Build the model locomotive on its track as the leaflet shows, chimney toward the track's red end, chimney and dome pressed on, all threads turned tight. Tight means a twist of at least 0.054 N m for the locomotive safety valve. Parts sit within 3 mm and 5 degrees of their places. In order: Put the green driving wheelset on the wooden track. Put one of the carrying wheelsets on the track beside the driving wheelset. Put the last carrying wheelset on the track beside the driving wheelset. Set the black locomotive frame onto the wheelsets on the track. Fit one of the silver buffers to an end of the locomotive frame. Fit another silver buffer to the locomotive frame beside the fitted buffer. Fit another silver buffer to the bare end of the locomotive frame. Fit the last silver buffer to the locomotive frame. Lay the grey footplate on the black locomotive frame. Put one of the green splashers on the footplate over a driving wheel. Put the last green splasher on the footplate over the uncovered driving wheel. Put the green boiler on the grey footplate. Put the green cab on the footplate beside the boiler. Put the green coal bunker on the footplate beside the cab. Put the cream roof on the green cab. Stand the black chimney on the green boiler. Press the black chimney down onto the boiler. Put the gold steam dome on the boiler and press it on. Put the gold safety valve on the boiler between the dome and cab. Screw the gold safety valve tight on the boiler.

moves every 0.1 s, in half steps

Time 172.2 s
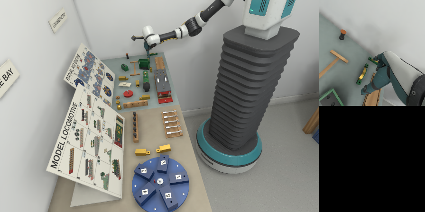C543 R465662578501600502484499599071t515488623i515604624m506544575r490540566l479539560e550614566

R497532500502508504500
R500518500
R503504500
hold
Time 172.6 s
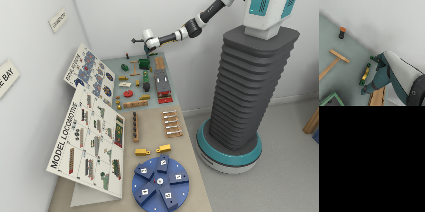C543 R465666578500600502486498599071t515488623i515604624m506544575r490540566l479539560e550615563

hold
hold
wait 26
R503516500
R502532501
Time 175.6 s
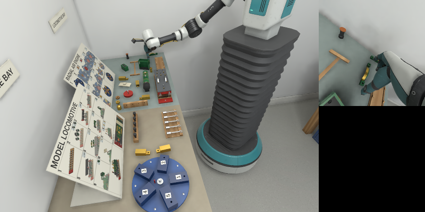C543 R465667578500600502486498599071t515488623i515604624m506544575r490540566l479539560e550615563

R503538500
R502528501
R503514500
R503502500499498502500
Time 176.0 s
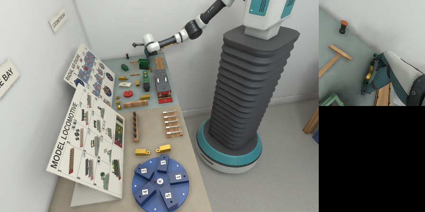C543 R465674578500600502486498599071t515488623i515604624m506544575r490540566l479539560e549616560

hold
hold
hold
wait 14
Rt500510501i500495501
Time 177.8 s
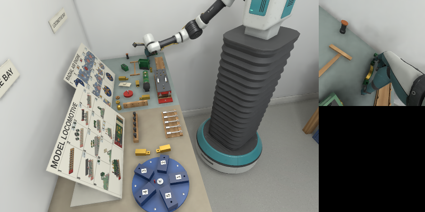C543 R465674578500600502485498599071t515488623i515604624m506544575r490540566l479539560e550616560

hold
Rt500509501i500495501
Ri500502500
Rt500510502i500495501m500500498r500500499l500500499
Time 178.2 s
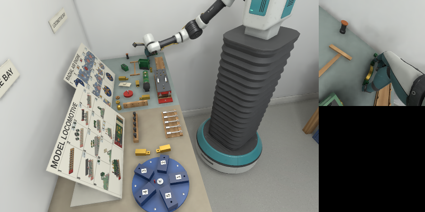C543 R465674578500600502485498599061t515495624i515598626m506544575r490540566l479539560e550616560

Rt500517502i500488502m500500497r500500497l500500497
Rt501518502i501482503
Rm500500497r500500497
Rt501518501i501481503m501500497r500500497l501501498
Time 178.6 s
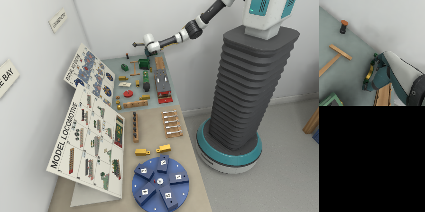C543 R465674578500600502485498599058t515498625i515599626m506544571r490540563l479539557e550616560

Rm501500497l501501498
Rm500500497r500500497l501501498
Rm500500497r500500497l500500498
R501482498
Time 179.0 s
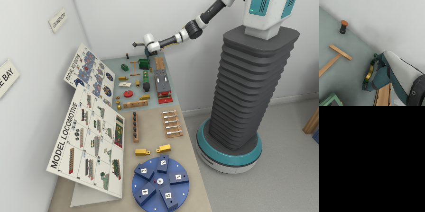C543 R465674578500600502485498599058t515498625i516598626m506544567r491540559l479540554e550616560

R501462498m500500497r500501497l500500498
R501450498
R503452500
R504450495500496500500i500482502m500501498r499501499l500501498
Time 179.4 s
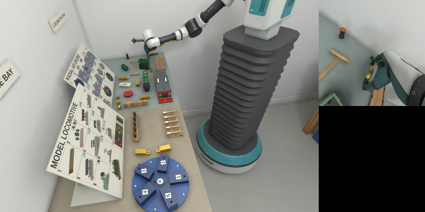C543 R465665578499600502485498599058t515498625i516598626m506544565r491541557l479540552e550615564

R506444489498490499500
R509442482498482496500
R510446475497474495500r500502499
R511450470495468493500
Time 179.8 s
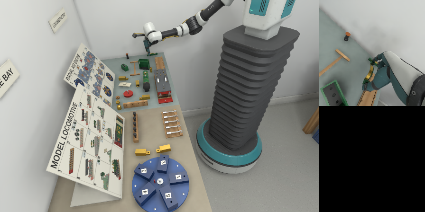C543 R466655574502600500471501596058t515498625i515598626m506545563r490542556l478541551e551613570

R513448467493464492500
R514448463492462494500
R516450461492462494500
R514456463493462492500
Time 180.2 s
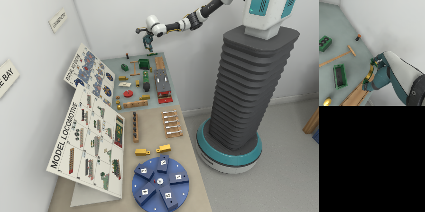C543 R469646567507600497448507585058t515498625i515598626m506545563r490543556l478541551e553609579

R514460463493462492500
R513464462493462492500
R513468462493462492500
R513474462492462491500
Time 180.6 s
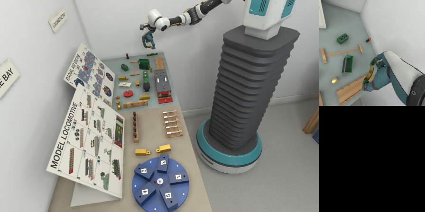C543 R472639559514599495427513567058t515498625i515598626m506545563r490543556l478541551e553603586

R514478460491462493500
R513482462492462494500
R513486462492462494500
R511490460493460492500
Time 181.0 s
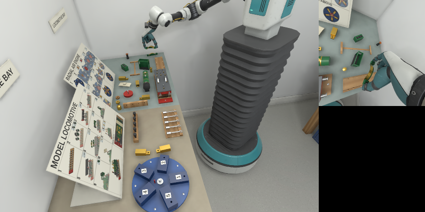C543 R475637552520598494413521545058t515498625i515598626m506545563r490543556l478541551e552596591

R512494459493462492500
R512496459492462494500
R514496460492462494500
R513496462493462492500
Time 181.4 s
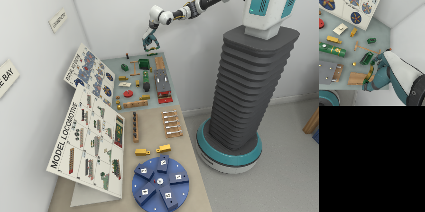C543 R478636544526596497405527519058t515498625i515598626m506545563r490543556l478541551e552595592

R511496460493462492500
R512498459492462494500
R514498460492462494500
R514498460493462492500
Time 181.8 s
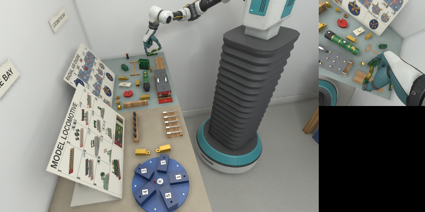C543 R480636537532595500406532491058t515498625i515598626m506545563r490543556l478541551e551597590

R514496460493462492500
R514496460492462494500
R514496460492462494500
R514498460492462494500
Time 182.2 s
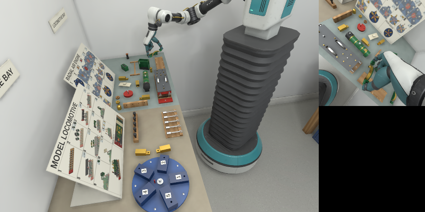C543 R483636529536593504413535465058t515498625i515598626m506545563r490543556l478541551e550602584

R514498460495462493500
R514498460493462492500
R515496458493462492500
R514496460492462494500
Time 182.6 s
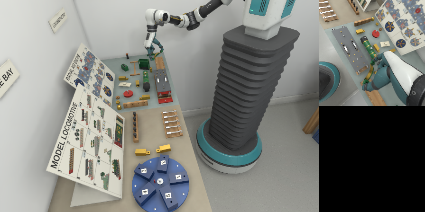C543 R486636521539592510428537442058t515498625i515598626m506545563r490543556l478541551e548607575

R514496460494462495500
R514496463495464493500
R515496466495468493500
R510498475495476496500
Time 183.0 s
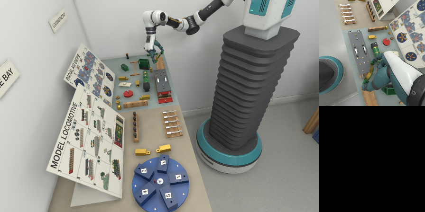C543 R488636515539590516446537425058t515498625i515598626m506545563r490543556l478541551e546611565

R508496483497484498500
R505496491498492499500
R504496495
hold
R503496500500500500500
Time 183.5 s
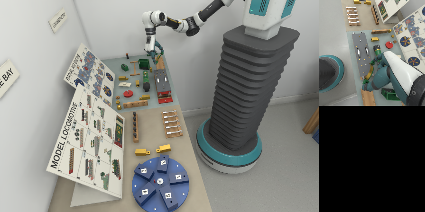C543 R489637513539590517450537421058t515498625i515598626m506545563r490543556l478541551e545611562

hold
B498501500
B489507499
B476515498
B466521497
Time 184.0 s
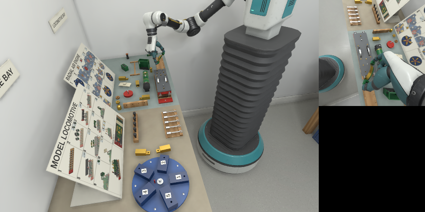C543 R492637514540590517450537422058t515498625i515598626m506545563r490543556l478541551e551611563

B463522497
B469518498
B483510499
hold
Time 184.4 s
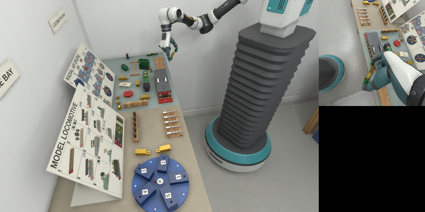C543 R512635517538591517449536422058t515498625i515598626m506545563r490543556l478541551e566611565

hold
hold
hold
hold
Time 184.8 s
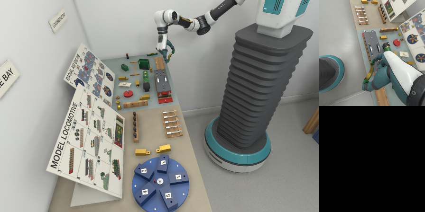C543 R507637516540590517450537422058t515498625i515598626m506545563r490543556l478541551e565611565

hold
hold
hold
hold
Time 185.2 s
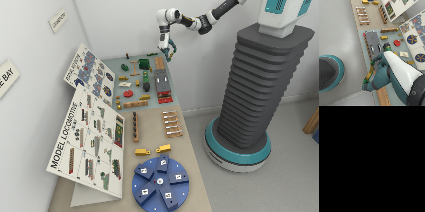C543 R509636517539590517449537422058t515498625i515598626m506545563r490543556l478541551e566611565

hold
R500498497
R497500490498494503500
R491506480494486508500
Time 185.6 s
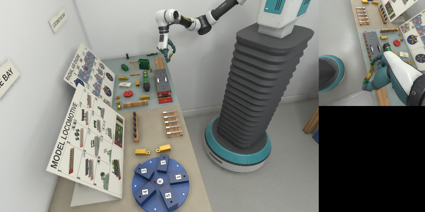C543 R508637516539591517450536421058t515498625i515598626m506545563r490543556l478541551e565612564

R481512469491478511500
R474518462487474513500
R471520456486470514500t500518501i500481503
R469522455486468514500
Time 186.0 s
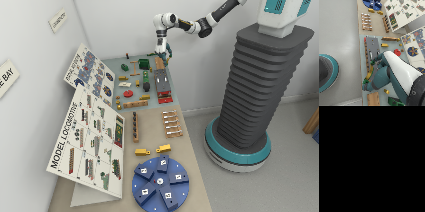C543 R502641509529595515463526411058t515498625i515598626m506545563r490543556l478541551e564613555

R469522455486468514500
R468522457485468516500
R468522457485468516500t501508499i501496499
R470522458486470514500t500495499i500518497m500499511r500497510l501498509
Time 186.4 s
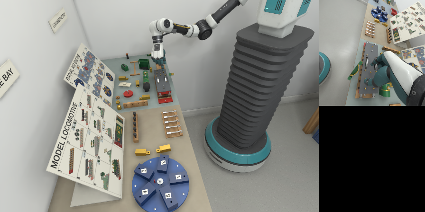C543 R495646500516598510482513403030t515516626i515579629m506545563r490543556l478541551e562612545

R481512469491480511500t500499499i500517497
R494502488t499503499i499512497
Rt500504499
Rt500505500i500498499r500500501
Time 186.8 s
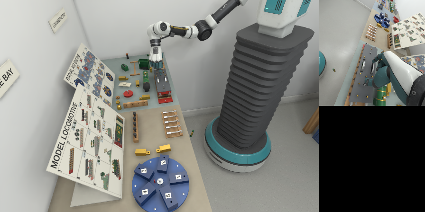C543 R492649496511599508490509401036t515517624i515593625m506544574r490540566l479539560e561611541

Rt500504500i500496500
Rt499502500i500495500
Rt500501500i500494500
Rt500501500i500495500
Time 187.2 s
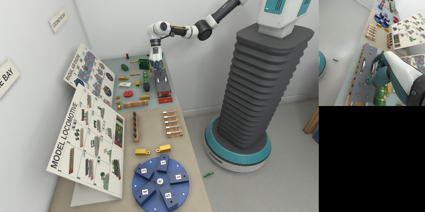C543 R492649496511599508490509401030t515520624i515588625m506544574r490540566l479539560e561611541

Ri500495500
Rt500502500i500495500
Rt500497500i500495500
Rt500496500i500495500
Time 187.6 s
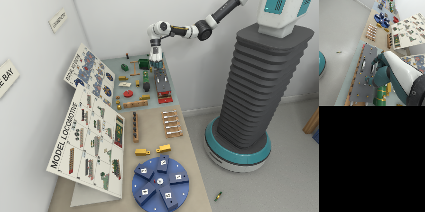C543 R492649496511599508490509401026t515521624i515582625m506544574r490540566l479539560e561611541

Ri500495500
Ri500495500
Ri500495500
Ri500495500
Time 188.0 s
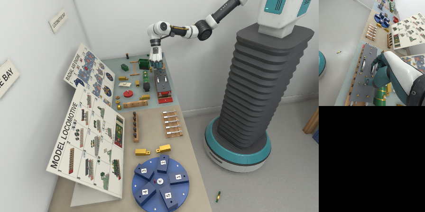C543 R492649496511599508490509401027t515517624i515576625m506544574r490540566l479539560e561611541

Ri500495500
Ri500495500
Ri500495500
Ri500495500
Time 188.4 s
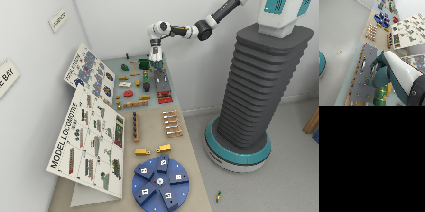C543 R492649496511599508490509401025t515517624i515570625m506544574r490540566l479539560e561611541

Ri500495500
Ri500495500
Ri500495500
Ri500495500
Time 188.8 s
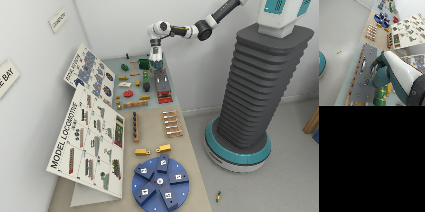C543 R492649496511599508490509401022t515517624i515565625m506544574r490540566l479539560e561611541

Ri500495500
Ri501495500
Ri501495500
Ri501495500
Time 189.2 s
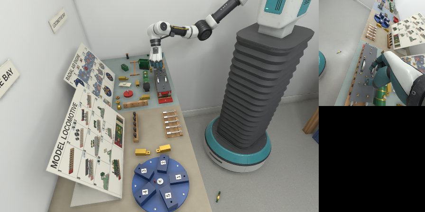C543 R492649496511599508490509401019t515517624i516559626m506544574r490540566l479539560e561611541

Ri500495500
Ri500495500
Ri500495500
Rt500510499i501493497m500500499r500500499l500500499
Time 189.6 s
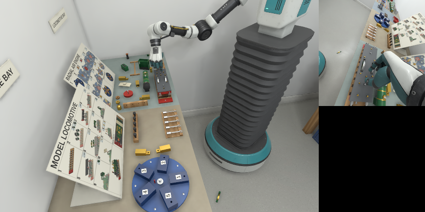C543 R492649496511599508490509401016t515517624i516553626m506544574r490540566l479539560e561611541

Rt500507500i500497499m500500501r499500500l500499500
Rt500507500r499500500
Rt500505500m500500501r500500501
Rt500505500
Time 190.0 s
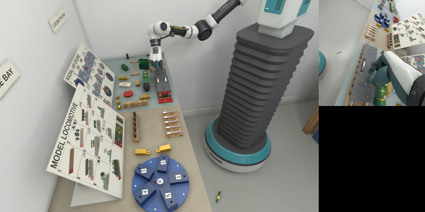C543 R492649496511599508490509401004t515525624i517546624m506544575r490540566l479539560e561611541

R504496501t500506500i499510502
R509496507500508500500t500496500i498524501l500501500
R518496517500516503500
R528498525500524503500
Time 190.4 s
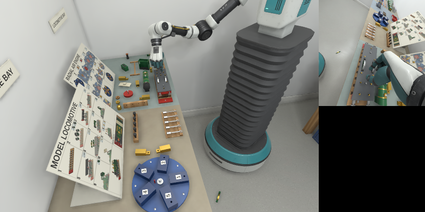C543 R493648497511599507485509402012t515526624i516563626m506544575r490540566l479539560e562613545

R536498532500530503500
R540496537500536503500
R541496538500538503500
R541496538500538503500
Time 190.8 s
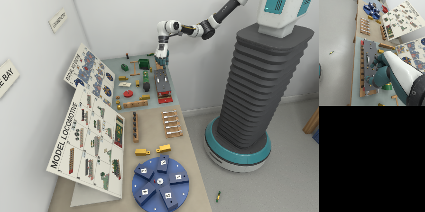C543 R500648505510599505462508408019t515523624i516570625m506544575r490540566l479539560e571618561

R541498538502540504500
R541498538502540504500
R541498538500538503500
R540498537500538503500
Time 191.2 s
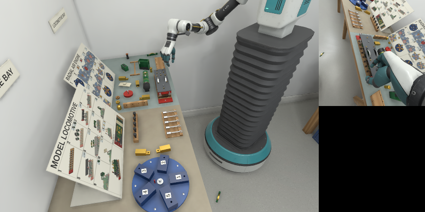C543 R508648513508600503438508422019t515523624i516570625m506544575r490540566l479539560e580617578

R539498534500536503500
R535498530500532503500
R532498528502528501500
R530500527502530501500
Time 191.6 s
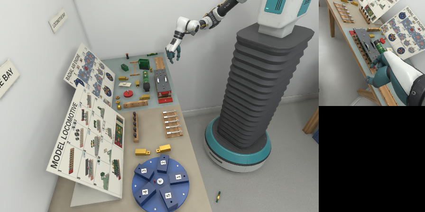C543 R515648519507600502422506438019t515523624i516570625m506544575r490540566l479539560e586612591

R532504528500532503500
R535512530500534503500
R538518536500536503500
R540528537500538503500
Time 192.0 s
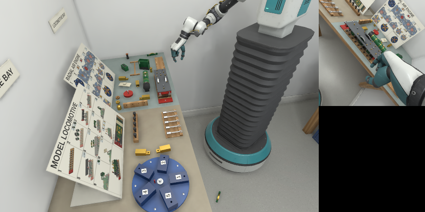C543 R522651526505600500409505458019t515523624i516570625m506544575r490540566l479539560e593607599

R541538535502538504500
R539552534503538502500
R539560534503538502500
R533562529500532503500
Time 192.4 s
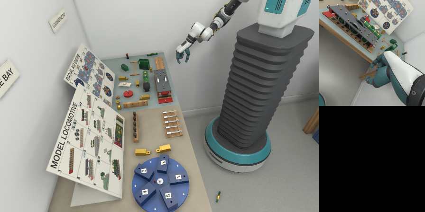C543 R530661534503600500401503484019t515523624i516570625m506544575r490540566l479539560e608615597

R527560524500526503500
R519552518502520501500
R516548512502516501500
R516554512502516501500
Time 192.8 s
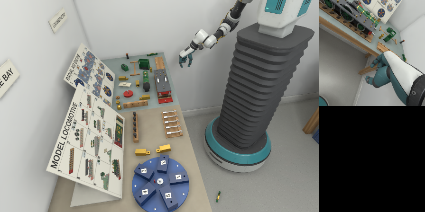C543 R534672539501600500400501500019t515523624i516570625m506544575r490540566l479539560e620622591

R519566515502518501500
R519576515502518501500
R516578512500514503500
R508564506500510503500
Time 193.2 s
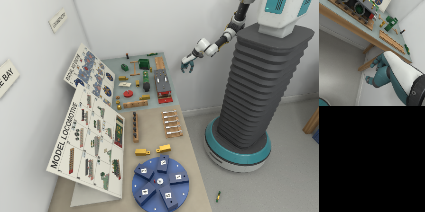C543 R538687542500600500401500511019t515523624i516570625m506544575r490540566l479539560e629626583

R503544502
R501520498
hold
R500498497
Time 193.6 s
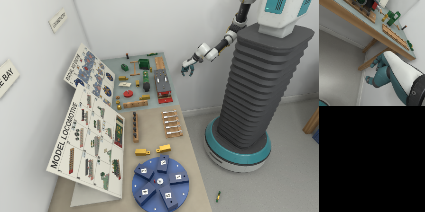C543 R538693543500600500401500513019t515523624i516570625m506544575r490540566l479539560e630628580

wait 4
R498498496
R497498495
hold
hold
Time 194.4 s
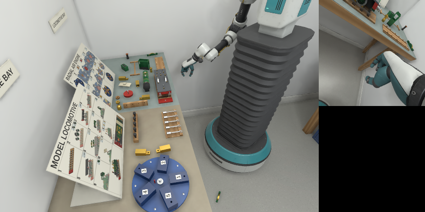C543 R538693542500600500401500513019t515523624i516570625m506544575r490540566l479539560e630628580

hold
R501500498
R501504498
R501510498e496510505
R498516499e496520505
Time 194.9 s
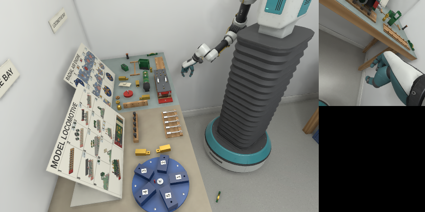C543 R538695542500600500401500513019t515523624i516570625m506544575r490540566l479539560e630629579

R498526499e495530506
R500528497e496532505
R500536497e498538503
R500542497e496542502
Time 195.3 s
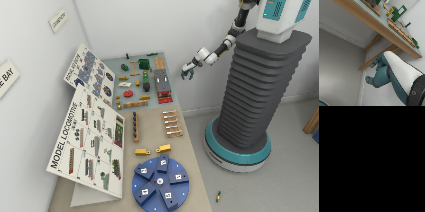C543 R538702542500600500401500513019t515523624i516570625m506544575r490540566l479539560e630635580

R500550497e496546502
R501554498e497548500
R501550498e496546502
R501546498501500498500e496544502
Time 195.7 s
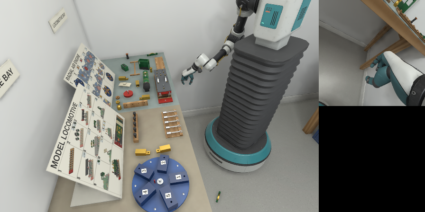C543 R538714542500600500401500513019t515523624i516570625m506544575r490540566l479539560e630645579

R500540497e495542503
R500542497e496542505
R498540499e495540506
R500544500e496540505
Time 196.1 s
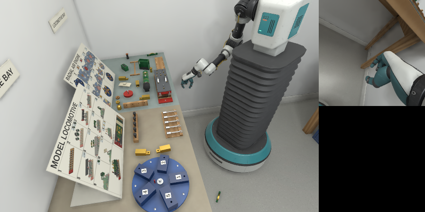C543 R538723542500600501401500513019t515523624i516570625m506544575r490540566l479539560e629654579

R501540498e496538505
R501540498e496538505
R501538498e496538505
R501542498e496538505
